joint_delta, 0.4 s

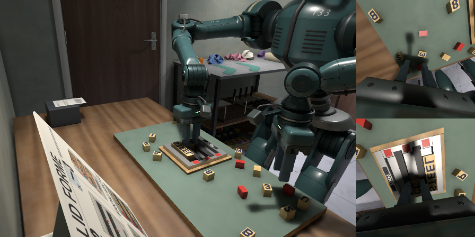R joints 84 19 -106 87 -95 72 -22, 466 -52 55, 0 0 -100, 100 3 0, 23. L joints 96 54 -113 113 -94 72 23, 413 234 104, 0 0 -100, -58 -81 0, 32. Torso joints 436. Base. Camera 868 521 423, -48 -79 -39, -86 51 4

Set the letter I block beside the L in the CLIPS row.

R502501501502501502500515 B500500500
